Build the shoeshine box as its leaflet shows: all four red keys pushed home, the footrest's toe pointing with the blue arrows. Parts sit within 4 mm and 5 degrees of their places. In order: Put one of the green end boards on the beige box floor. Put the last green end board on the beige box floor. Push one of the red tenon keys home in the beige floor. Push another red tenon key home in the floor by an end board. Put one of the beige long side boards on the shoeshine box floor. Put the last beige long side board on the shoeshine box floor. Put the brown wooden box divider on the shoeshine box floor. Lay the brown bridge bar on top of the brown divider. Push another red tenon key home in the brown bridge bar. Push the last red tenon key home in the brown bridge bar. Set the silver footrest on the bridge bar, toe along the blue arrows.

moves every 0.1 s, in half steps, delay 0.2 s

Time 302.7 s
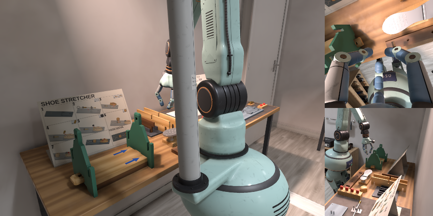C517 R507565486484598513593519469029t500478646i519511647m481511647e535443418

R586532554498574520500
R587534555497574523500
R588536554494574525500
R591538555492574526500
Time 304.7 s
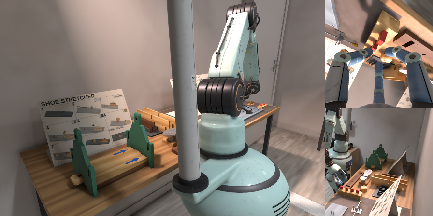C517 R583599532462582542426500433029t500478646i519511647m481511647e575473471

R511548498
R504536500502498499500
R499520498
hold
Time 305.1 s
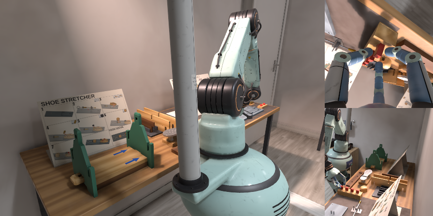C517 R585608532461582542427500432029t500478646i519511647m481511647e579480475

R500502500
Rt500504500i498499501m504497500
Ri498498501
Rt500504500i498498501m504497500
Rt500504500i497497500m505497500
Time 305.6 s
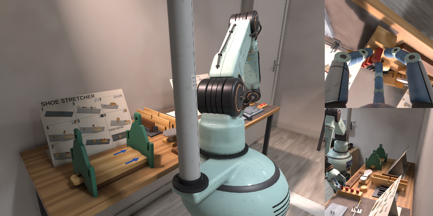C517 R585609531461582542427500432024t500479646i516510646m482510647e579480475

Rt500504500i496497500m505498500
Rt500504500i496497500m505497500
Rt500504498i494497497m506496497
Rt500514493i483490489m516489489
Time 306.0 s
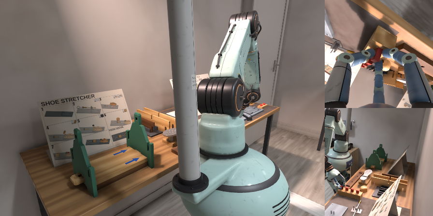C517 R585609532461582542427500432016t500483647i514508647m487508647e579480475

Rt500523486i474484479m525484479
Rt500525484i476483479m523484480
R500496500t500527484i481483484m520483483
R498476501t500522488i481485485m520485484
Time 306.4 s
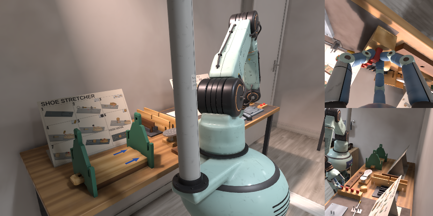C517 R585609532461582542427500432006t500484646i505506643m494506643e579480475

R498454501t500517491i486488490m515488489
R498446501
R498450501t500518491
R498470501
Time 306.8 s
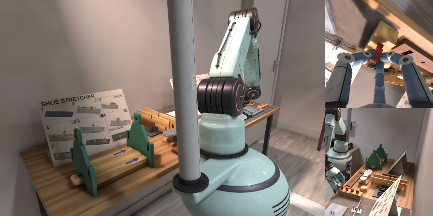C517 R584602532462582542427500432006t500484646i505507643m494506644e576475472

hold
hold
hold
R476480487498494501500
